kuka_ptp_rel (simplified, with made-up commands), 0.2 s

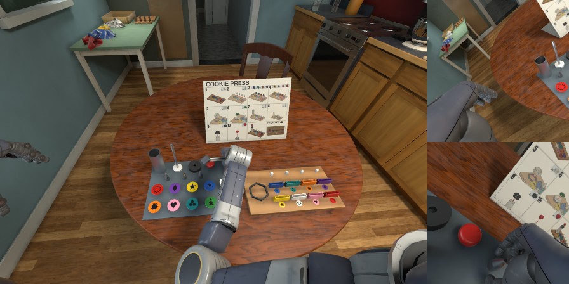R joints -68 50 87 90 -35 -58 -24, 539 -93 772, 0 0 -100, 100 0 0, 20, tips 14 23 124, 15 71 125, 6 44 74, -10 40 66, -21 39 59. L joints 96 77 -40 122 91 -104 19, 321 370 1082, 0 0 -100, -100 0 0, 96, tips 15 12 123, 21 -106 124, 4 -106 125, -13 -107 122, -28 -104 102. Torso joints 531. Base. Camera 111 -4 1392, 68 -6 -73, -8 -100 0

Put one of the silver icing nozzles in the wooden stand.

R: SET_thumb({thumb_x 0.6, thumb_y 0.1, thumb_z 0.9})
R: SET_index({index_x 0.2, index_y -0.4, index_z 0.9})
